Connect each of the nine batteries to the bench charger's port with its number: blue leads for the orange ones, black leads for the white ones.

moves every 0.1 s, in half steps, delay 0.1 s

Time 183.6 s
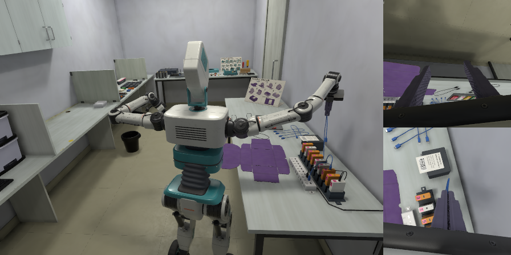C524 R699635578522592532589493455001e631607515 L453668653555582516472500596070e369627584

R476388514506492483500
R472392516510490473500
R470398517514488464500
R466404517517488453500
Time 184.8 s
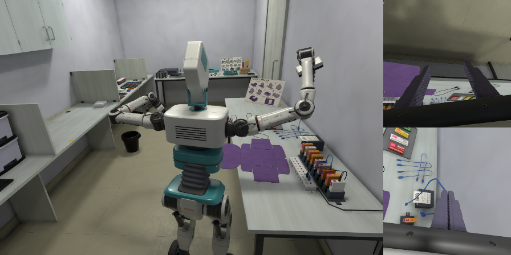C524 R675588591547567557587455480001e629602508 L453668653555582516472500596070e369627584

hold
hold
hold
R476512518484490521500
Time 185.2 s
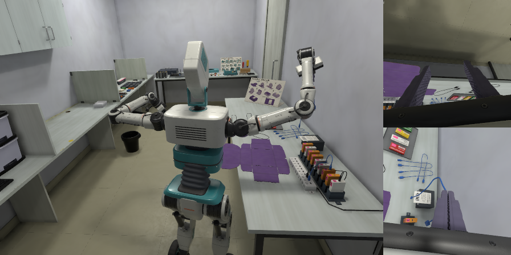C524 R676588591547567557587455480001e629601508 L453668653555582516472500596070e369627584

R452526537467480539500
R440538548467478539500
R442552544474478531500
R449568536482480522500
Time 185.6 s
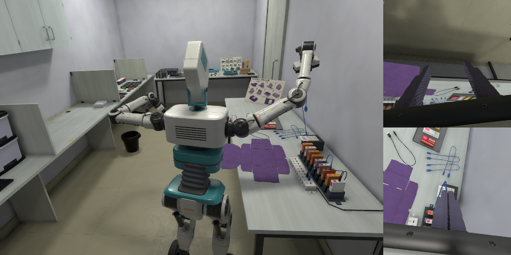C524 R665594599521586546597477500001e624591521 L452668653555582516472500596070e369627584

R453584534489482513500
R452594530494482506500
R449600524496484505500
R444602516496486505500e521546467
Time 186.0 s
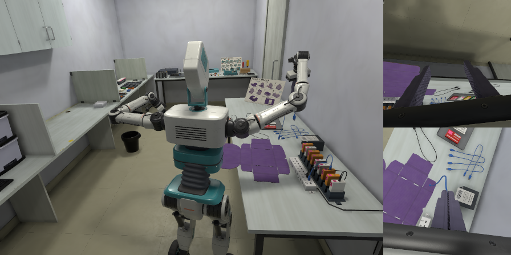C524 R655613606508591540598485515001e627597525 L453668653555582516472500596070e369627584

R440602509493488508500
R435600503493490511500
R434600497491492512500
R436598488492492509500
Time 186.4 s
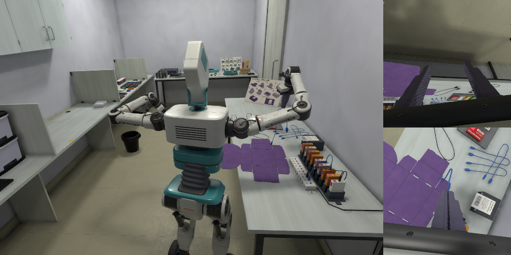C524 R641636608499593536597492524001e631606519 L453668653555582516472500596070e369627584

R439598482493494508500
R445598472495496507500
R450598462496496505500
R455598454498498504500
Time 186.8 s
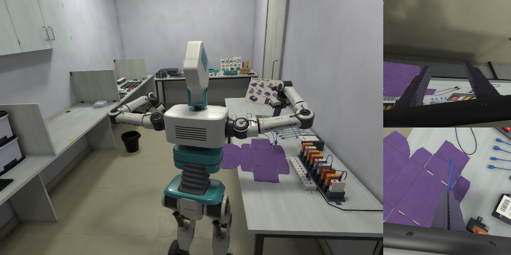C524 R628658603493595531596498528001e633615512 L453668653555582516472500596070e369627584

R459598452
R463598456
R467598466
R470600485
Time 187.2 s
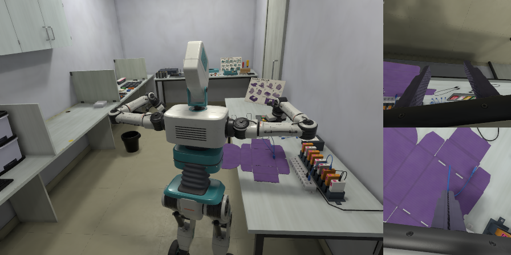C524 R619680593492595530596499528001e632625500 L453668653555582516472500596070e369627584

R474602503
R479600524
R484596537e512490553
R488582539e511488560 Le499496498
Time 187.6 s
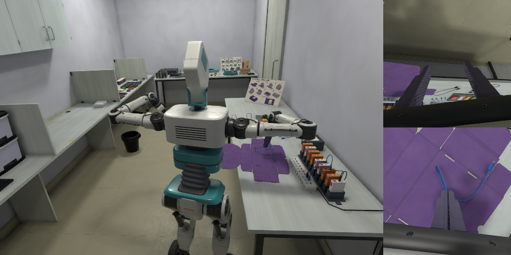C524 R614702595491595530596500529001e632627500 L453668653555582516472500596070e369627584

R491564533e504492555
R496542525
R498524517
R498512508
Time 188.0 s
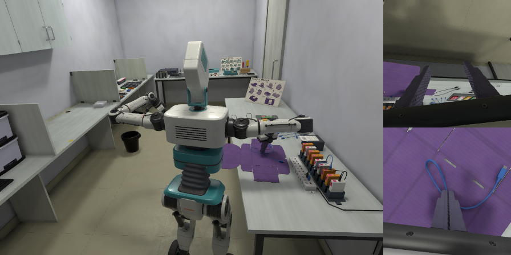C524 R612715602491595530596500529001e633625512 L453668653555582516472500596070e369627584

hold
hold
hold
hold
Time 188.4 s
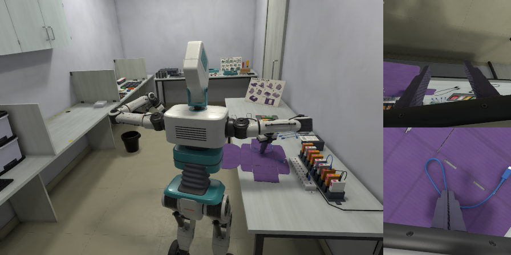C524 R612716602492595530596500529001e633625514 L453668653555582516472500596070e369627584

hold
hold
hold
hold
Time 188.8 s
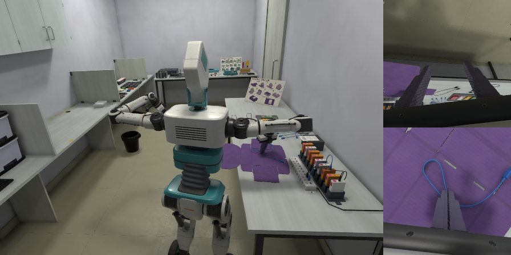C524 R612716602492595530596499529001e633625514 L453668653555582516472500596070e369627584

hold
hold
hold
hold
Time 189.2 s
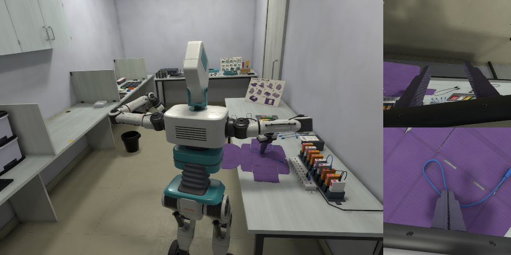C524 R612716602492595530596500529001e633625514 L453668653555582516472500596070e369627584

hold
hold
hold
hold
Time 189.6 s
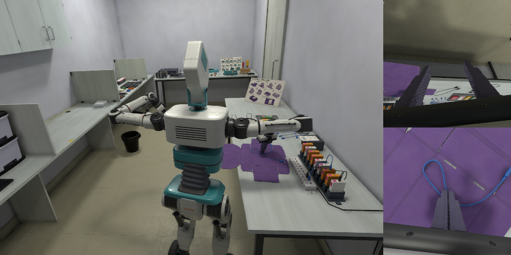C524 R612716602492595530596500529001e633625514 L453668653555582516472500596070e369627584

hold
hold
hold
hold
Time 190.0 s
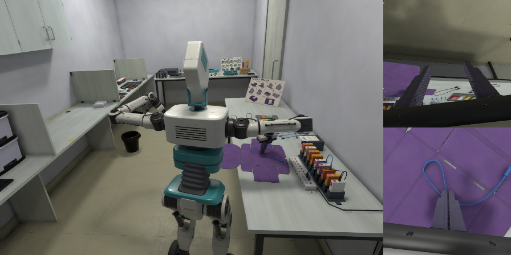C524 R612716602492595530596500529001e633625514 L453668653555582516472500596070e369627584

hold
hold
hold
hold
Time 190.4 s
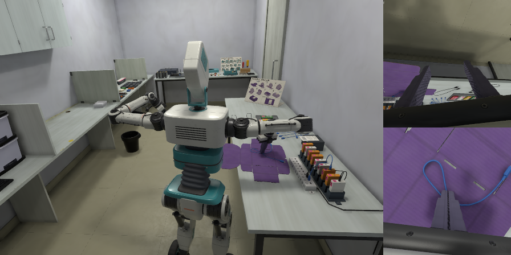C524 R612716602492595530596500529001e633625514 L453668653555582516472500596070e369627584

hold
hold
hold
hold
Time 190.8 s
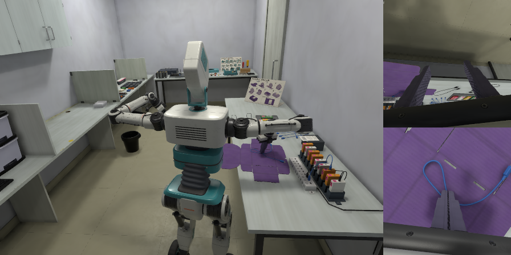C524 R612716602492595530596500529001e633625514 L453668653555582516472500596070e369627584

hold
hold
hold
hold
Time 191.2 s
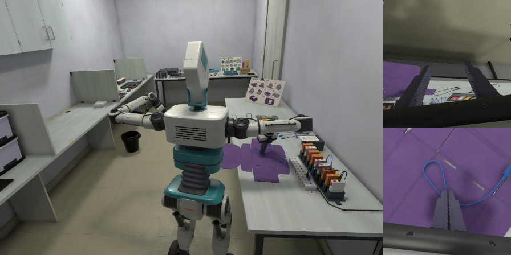C524 R612716602492595530596500529001e633625514 L453668653555582516472500596070e369627584

hold
hold
hold
hold
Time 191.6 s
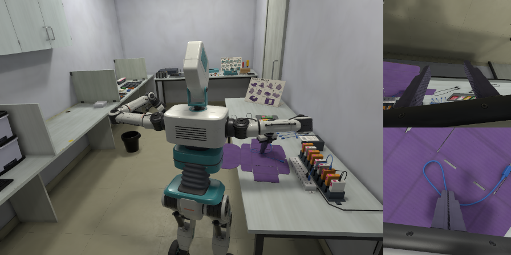C524 R612716602492595530596500529001e633625514 L453668653555582516472500596070e369627584

hold
hold
hold
hold
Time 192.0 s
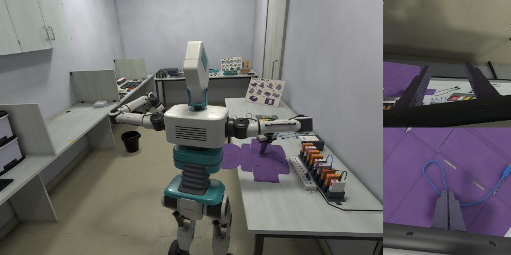C524 R612716602492595530596500529001e633625514 L453668653555582516472500596070e369627584

hold
hold
hold
hold
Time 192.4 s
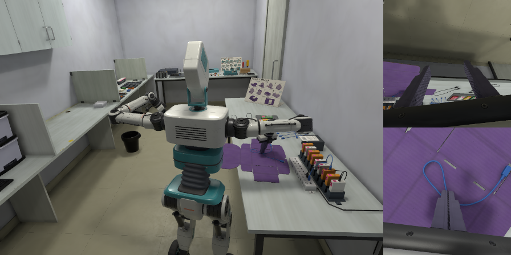C524 R612716602492595530596500529001e633625514 L453668653555582516472500596070e369627584

hold
R500502500500500500529
hold
hold
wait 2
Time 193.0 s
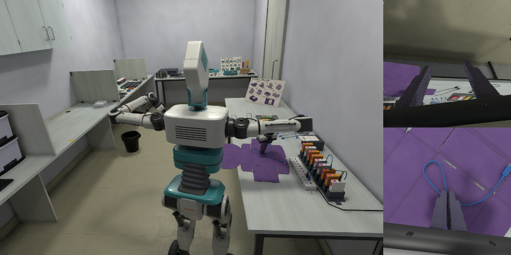C524 R612716602492595530596500529015e633625514 L453668653555582516472500596070e369627584

hold
hold
R501498502
R501494502
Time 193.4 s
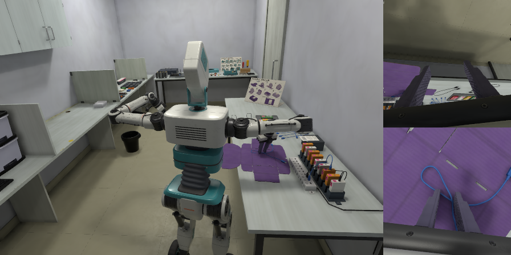C524 R612716602492595530596500529030e633625514 L453668653555582516472500596070e369627584

R501482502
R500468500499504503532
R497456499500514507500
R496450498498528513500
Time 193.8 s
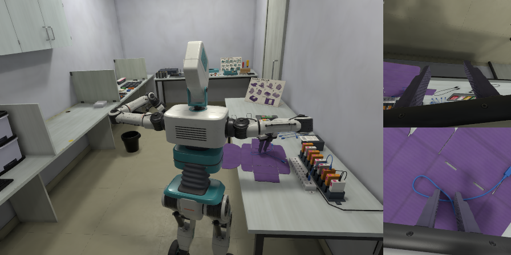C524 R612712602491595530596500527030e633624512 L453668653555582516472500596070e369627584

R496452498498546520500
R496458500496560525500
R496464500496568530500
R495464499496570533500
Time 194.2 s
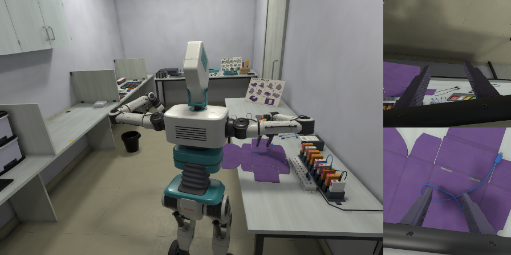C524 R611702602488594532599514495062e633624508 L453668653555582516472500596070e369627584

R494466497493572536500
R495468499493572536500
R496468500491572537500
R493466500490572538500
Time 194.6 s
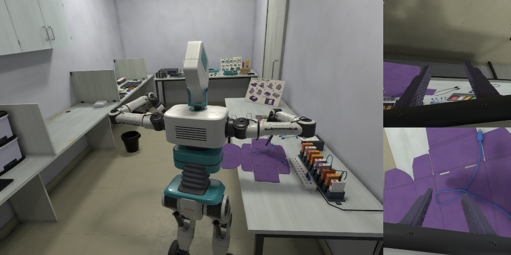C524 R610694602482592536575536444062e632625503 L453668653555582516472500596070e369627584

R495466499489572536500
R494466497487570537500
R494466497486570540500
R495466499486570540500
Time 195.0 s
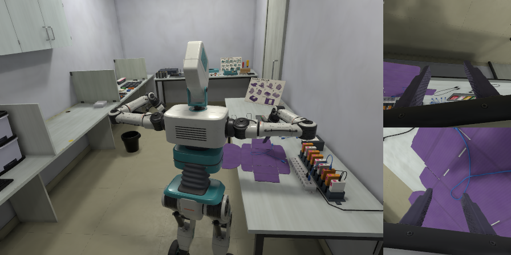C524 R609686601477589539522544413062e632626500 L453668653555582516472500596070e369627584

R495466499484568541500
R495466499484568541500
R495466499483566542500
R493464500483564542500
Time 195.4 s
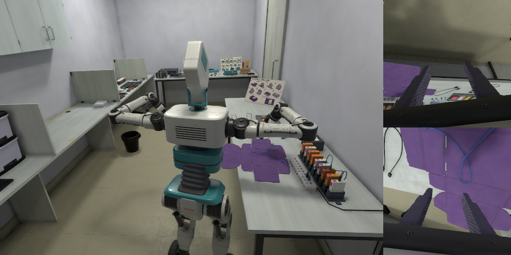C524 R608679601472586543462531413062e631627497 L453668653555582516472500596070e369627584

R495462499484556537500
R496464498486544529500
R496470498490528519500
R497480499495514512500
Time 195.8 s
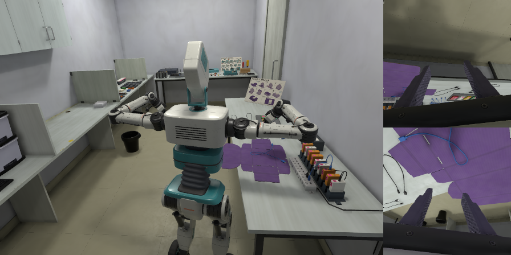C524 R606670600467582546422504437062e630627495 L453668653555582516472500596070e369627584

R497490499499506505500
R500496500
hold
R500500500
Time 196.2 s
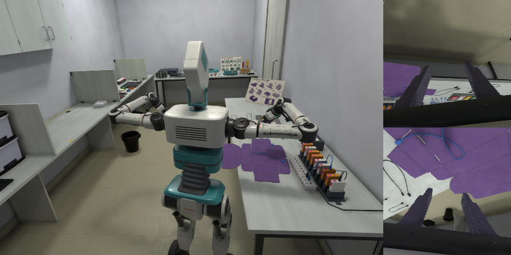C524 R606668600466582547419501441062e630627495 L453668653555582516472500596070e369627584

hold
B496500500
B487500500
B477500500
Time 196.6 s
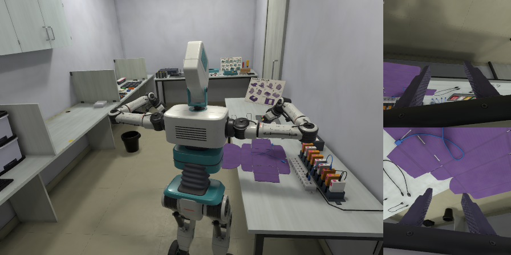C524 R605668598466582546420500440062e630627493 L452668651555582516472500596070e369627582

B468500500
B459500500
B452500500
B446500500
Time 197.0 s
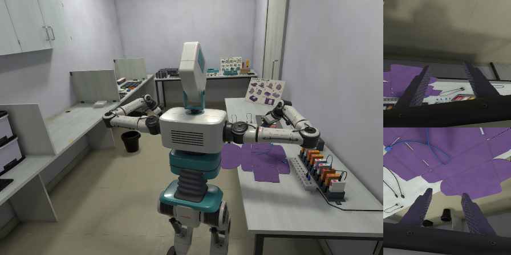C524 R600668582466582546420501440062e624627477 L446668635555582516472500596070e363627566

B440500500
B436500500
B434500500
B433500500
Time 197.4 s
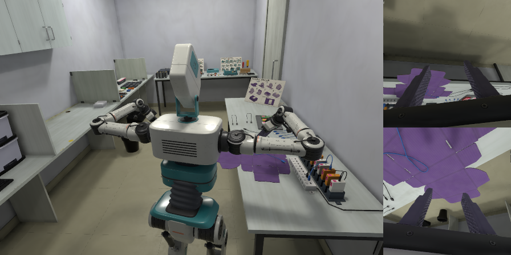C524 R591668555466582547420501440062e615627450 L437668608555582516472500596070e354627539

B433500500
B435500500
B438500500
B442500500
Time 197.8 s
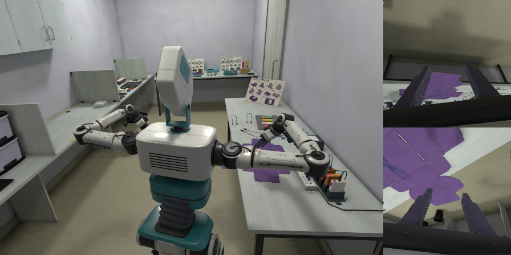C524 R582668531466582547420501440062e608627429 L429668584555582517472500596070e347627518

B448500500
B455500500
B463500500
B472500500
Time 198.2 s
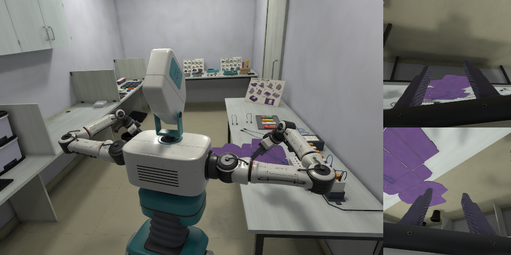C524 R575668510466582547420501441062e601627407 L422667563555582517472500596070e339627496

B481500500
B490500500
B500500502
B509500507
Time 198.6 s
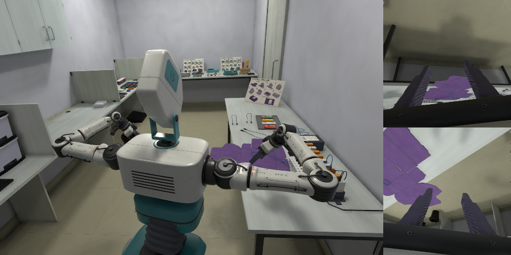C524 R573668503466582547420501440062e598627398 L420667556555582517472500596070e337627487

B517500514
B525501522
R499500503 B533501529
B540501535
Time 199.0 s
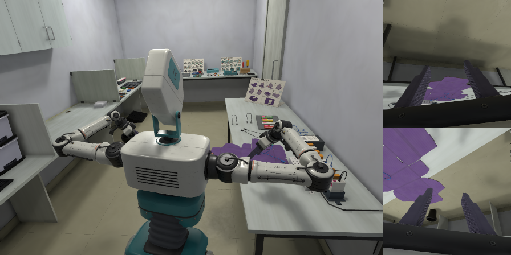C524 R572668517464582545423501436062e601627410 L416667562554582520467500594070e336627489

R499502503 L498502501 B546501540
B552502545
B557503550
B562504554
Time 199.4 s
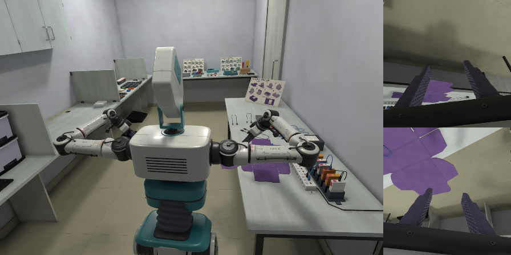C524 R565668552458582540432501427062e607627447 L404667575551582526455500589070e335627492

B565504557
B568503559
B569503560
B569504560
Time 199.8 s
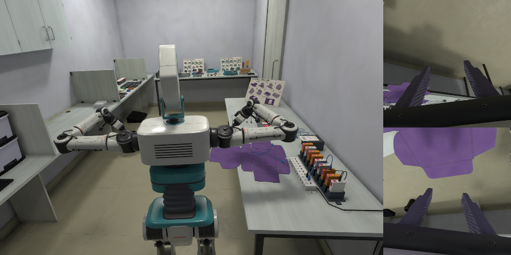C524 R545668602451582530448501415062e608627514 L384668593545582536438500578070e332627498

R498500501 B568504560
B567504558
B564504556
B561503553
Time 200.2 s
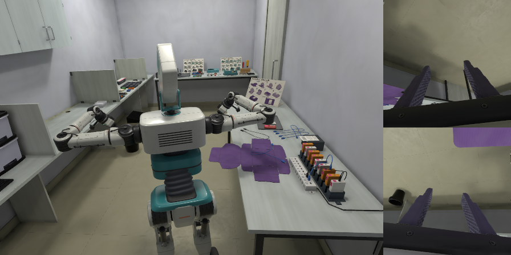C524 R520668643447582521464500407062e597627567 L362668606538582543425500566070e329627503

R499498498500500500500 B556502549
R502498499 B551502544
B545502539
B538501533
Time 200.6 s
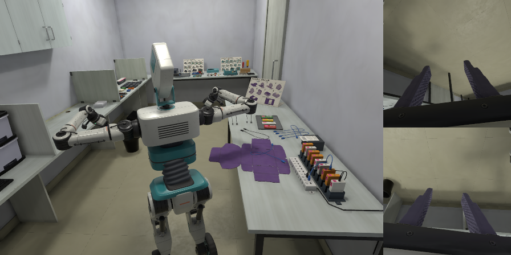C524 R498668669444582514476500403062e585626599 L346668612532582548417500556070e326627505

B531501527
L502498499 B523500520
B515500513
R503500498 L503498501 B506500506
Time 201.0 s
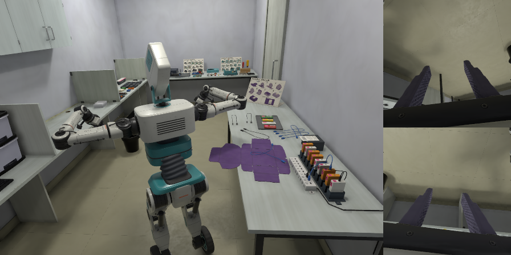C524 R483668683444582510483500401062e574626623 L336668615529582550413500550070e324627507

hold
hold
hold
R498500501
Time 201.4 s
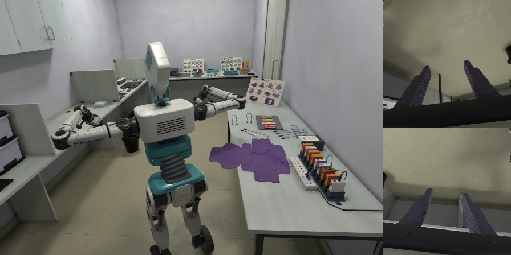C524 R482668683443582510484500401062e573627625 L336667614528582550413500549070e324627507

hold
hold
hold
R513504502506494499500
R530510504512486498500
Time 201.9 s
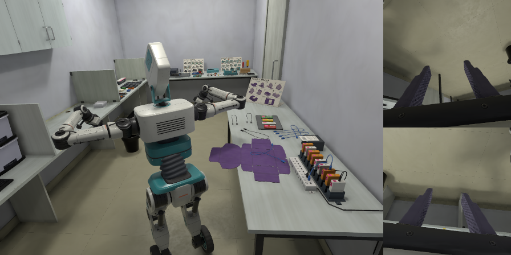C524 R482668683443582510484501401062e573627625 L336668615528582550413500549070e324627507

R555518508523476496500
R578524511534466495500
R596530514543456491500
R607534515550450487500e521530428
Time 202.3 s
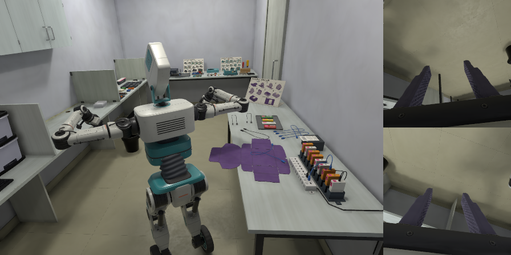C524 R496672685443581515506522403062e576630617 L336668615528582550413500549070e324627507

R615536515551448485500e515532434
R615536515550448483500e509528444
R615536515551448480500e505524453
R615536515551448476500e502524460
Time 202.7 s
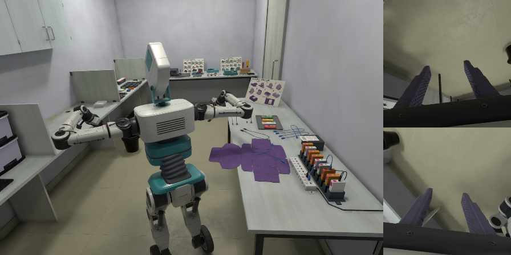C524 R521680689445580524544553427062e580636603 L336668614528582550413500549070e324627507

R616536517550448474500e500518472
R616538517549448472500e499520478
R615538515547450469500e498522488
R615536515545450465500
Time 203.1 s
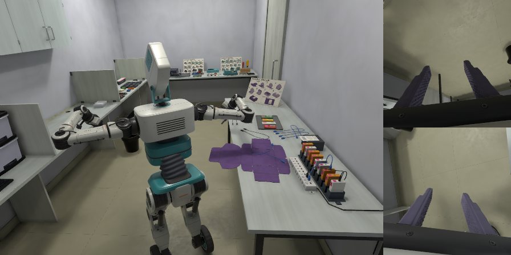C524 R547688692448579533575560474062e580641596 L336668615528582550413500549070e324627507

R617536516544448463500
R617536516543448462500e497508511
R615536515539448459500e497506523
R615536515536448459500e496502533
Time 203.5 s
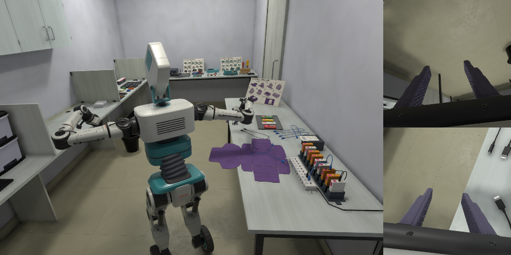C524 R572696696455580540589538523062e580643597 L336667615528582550413500549070e324627507

R605532514531452462500e494496538
R588528512526460465500e495496540
R563518510519472473500
R539510508511482482500
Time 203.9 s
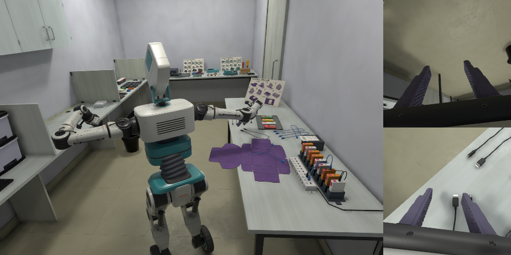C524 R593703698462582544581507558062e578643605 L336667615528582550413500549070e324627507

R519506505504492491500
R506502503502498496500
R501500502
hold
